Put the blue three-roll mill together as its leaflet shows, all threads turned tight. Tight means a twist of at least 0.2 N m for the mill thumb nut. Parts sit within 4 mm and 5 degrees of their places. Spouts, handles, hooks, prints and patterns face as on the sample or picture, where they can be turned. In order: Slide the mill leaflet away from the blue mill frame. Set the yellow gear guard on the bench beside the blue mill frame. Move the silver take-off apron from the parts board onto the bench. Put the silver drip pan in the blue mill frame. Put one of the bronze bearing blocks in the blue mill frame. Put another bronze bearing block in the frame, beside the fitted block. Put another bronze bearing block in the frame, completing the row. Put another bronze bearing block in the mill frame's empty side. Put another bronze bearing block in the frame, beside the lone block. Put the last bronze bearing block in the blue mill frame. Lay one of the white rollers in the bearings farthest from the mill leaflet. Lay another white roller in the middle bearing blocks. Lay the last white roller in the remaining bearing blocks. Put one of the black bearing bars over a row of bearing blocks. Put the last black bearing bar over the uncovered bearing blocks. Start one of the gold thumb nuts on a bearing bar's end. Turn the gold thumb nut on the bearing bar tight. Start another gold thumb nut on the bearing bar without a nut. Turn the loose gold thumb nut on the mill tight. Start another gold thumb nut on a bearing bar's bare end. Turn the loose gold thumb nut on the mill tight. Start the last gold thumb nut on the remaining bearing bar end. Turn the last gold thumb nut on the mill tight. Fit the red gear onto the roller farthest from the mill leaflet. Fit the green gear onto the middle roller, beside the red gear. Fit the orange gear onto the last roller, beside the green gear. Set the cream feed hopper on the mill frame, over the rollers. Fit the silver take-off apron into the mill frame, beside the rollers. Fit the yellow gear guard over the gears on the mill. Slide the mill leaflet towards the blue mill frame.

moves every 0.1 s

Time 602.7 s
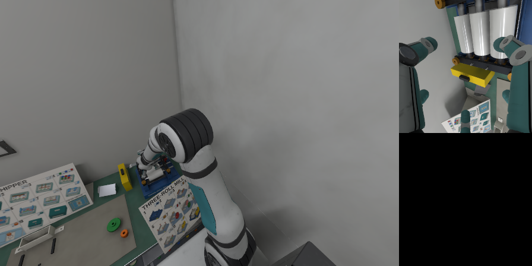C537 R415665388456577546449521417134t500425647i571477647m544561647r456560647l429477647e495545308

R486500474507497495500
R477500460511495491500
R472499453513494489500
R472500452513494489500
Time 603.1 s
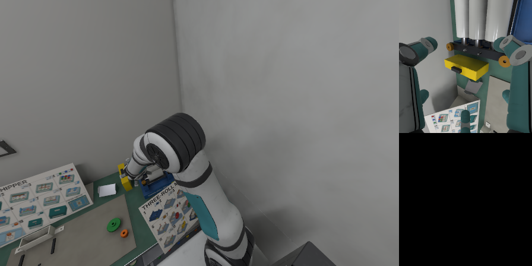C537 R405665372462574555458539418134t500425647i571477647m544561647r456560647l429477647e490545301

R474504454513494489500
R475508457513495489500
R477516462513496488500
R480524465512497487500
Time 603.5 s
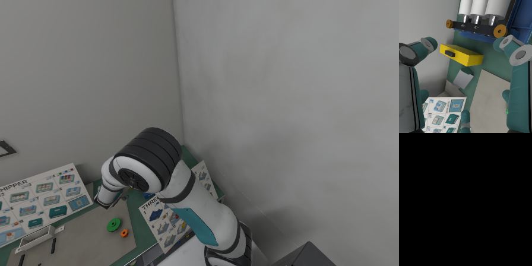C537 R394670354470568567474562426134t500425647i571477647m544561647r456560647l429477647e477550293

R482529468512498486500
R482532469512499486500
R482534469512500487500
R482534469512501487500
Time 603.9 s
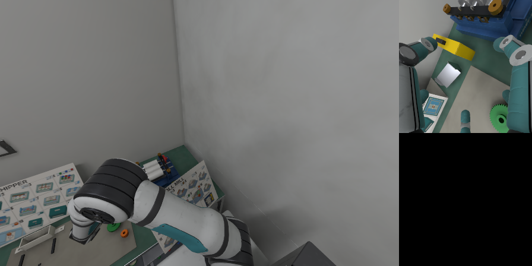C537 R386684340483559579490579439134t500425647i571477647m544561647r456560647l429477647e459565285

R483533470512501488500
R485530473511501490500
R490522480509501493500
R494513487505501496500
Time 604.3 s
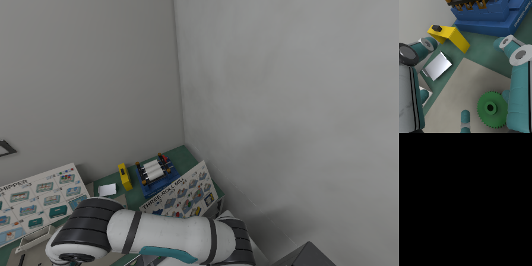C537 R380697329493547588502588453134t500425647i571477647m544561647r456560647l429477647e446585276

R497505494502500498500
hold
hold
R501499500500500501500
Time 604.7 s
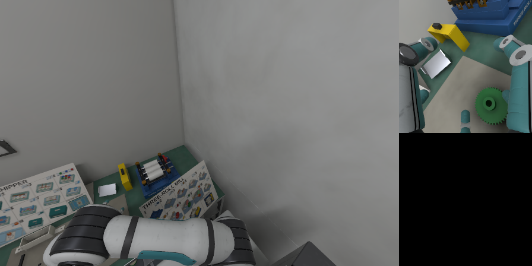C537 R379698327494545589504589455134t500425647i571477647m544561647r456560647l429477647e444588275

hold
hold
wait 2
R502499500
R503499500
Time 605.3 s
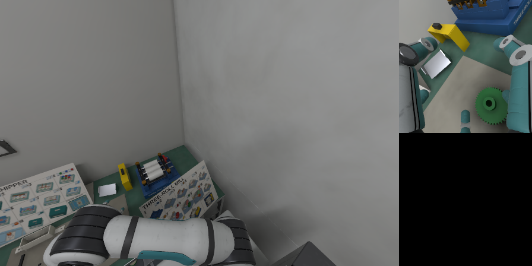C537 R379698327494545589503589455134t500425647i571477647m544561647r456560647l429477647e444588275

hold
hold
R502501500
R503504501
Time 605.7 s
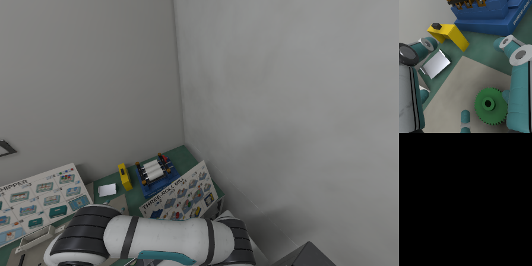C537 R379699327494545589503589455134t500425647i571477647m544561647r456560647l429477647e444588275

R504508501
R504510500
R503511500
R502510500
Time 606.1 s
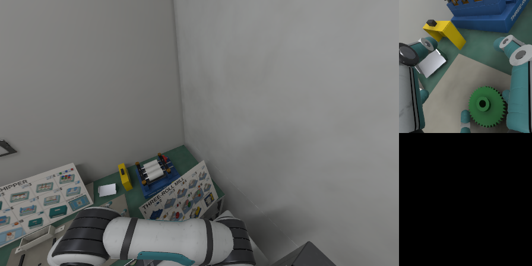C537 R380704328494545589503589455134t500425647i571477647m544561647r456560647l429477647e443592275

R502506500
R502502500t500503500m499498500r501499500
R502501500t500507500i496501500m497496500r503496500l503501500
R501501499t500510500i493502500m495493500r505493500l507502500
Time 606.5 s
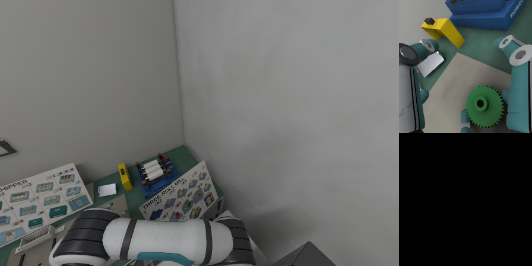C537 R380706328494545589503589455127t500429647i570478647m542558647r458558647l430477647e442593275

R501501498t500510500i490503500m494491500r506492500l510503500
R501501498t500507500i490503500m497496500r506492500l510503500
R502501499t500505500i496501500m499500500r500501500l503501500
R502501499i496501500m500501500r499502500l504501500
